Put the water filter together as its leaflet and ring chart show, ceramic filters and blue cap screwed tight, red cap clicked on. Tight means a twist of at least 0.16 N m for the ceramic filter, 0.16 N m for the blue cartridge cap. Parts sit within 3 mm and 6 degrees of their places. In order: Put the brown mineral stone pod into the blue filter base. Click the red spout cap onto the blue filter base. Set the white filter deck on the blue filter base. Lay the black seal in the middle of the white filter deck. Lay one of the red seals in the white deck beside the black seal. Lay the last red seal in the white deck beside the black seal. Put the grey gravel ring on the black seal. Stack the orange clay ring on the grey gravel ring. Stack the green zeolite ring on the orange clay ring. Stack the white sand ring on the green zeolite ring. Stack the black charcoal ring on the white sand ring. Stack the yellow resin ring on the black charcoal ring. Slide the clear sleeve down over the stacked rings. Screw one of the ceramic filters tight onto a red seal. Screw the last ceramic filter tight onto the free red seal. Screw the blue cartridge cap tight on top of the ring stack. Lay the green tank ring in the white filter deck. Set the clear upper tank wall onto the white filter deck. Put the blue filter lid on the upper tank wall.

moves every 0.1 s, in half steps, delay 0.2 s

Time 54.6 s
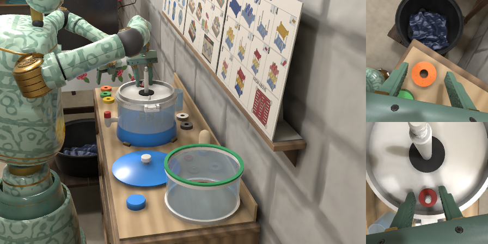C526 R467665673510596476408500460041e460604615 L413697766477590536584500554064e365625778

R496478497
R488470488500494500500
R478468474500488500500
R467470457498478500500
R459476444498472498500
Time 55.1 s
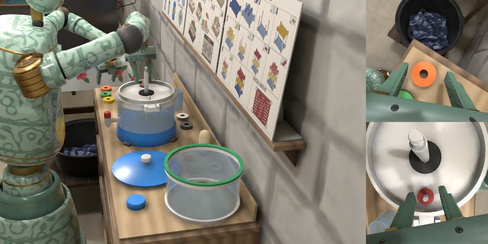C526 R465659671511597476410500456041e460599611 L413697766477590536584500554064e365625778

R461482434498468498500
R469486425496464499500e514490435
R484492422494464499500e517502430
R501496419494464497500
R517498416494464497500
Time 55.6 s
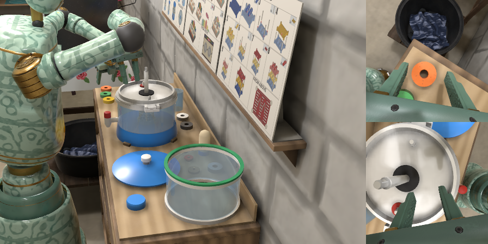C526 R457655651521596480430500429041e464596594 L413697766477590536584500555064e365625778

R532500412495464495503
R549504411497464495500
R561506413497464495500e504556391
R568510417497466495500e495564393
R571514422497468495500e488574400
